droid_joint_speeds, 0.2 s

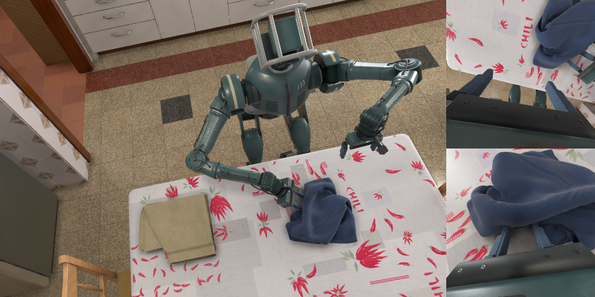R joints 66 43 -75 105 79 -50 172, 500 -46 28, 28 62 -73, 91 -41 1, 45. L joints 125 39 -102 96 117 -97 56, 441 176 241, 0 0 -100, 0 -100 0, 110. Torso joints 266. Base. Camera 997 -340 1404, -52 2 -85, 22 97 -11

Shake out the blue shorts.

[-0.13, -0.23, 0.20, -0.14, -0.14, -0.16, 0.02, 0.59, 0.00, 0.00, 0.00, 0.00, 0.00, 0.00, 0.00, 0.00, 0.000, 0.000, 0.000, 0.00]
